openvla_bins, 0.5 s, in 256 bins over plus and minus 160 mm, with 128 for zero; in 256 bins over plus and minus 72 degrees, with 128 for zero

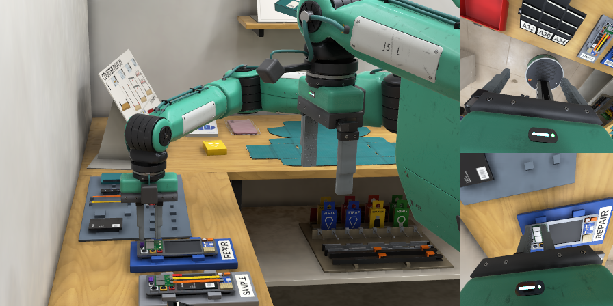R -162 161 1540, -1 96 29, 99 -2 11, 22. L 129 24 1024, -1 96 29, -28 -28 92, 110. Camera 649, 1 -96 -29

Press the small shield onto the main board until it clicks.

128 129 128 128 128 128 0 128 128 128 128 128 128 255
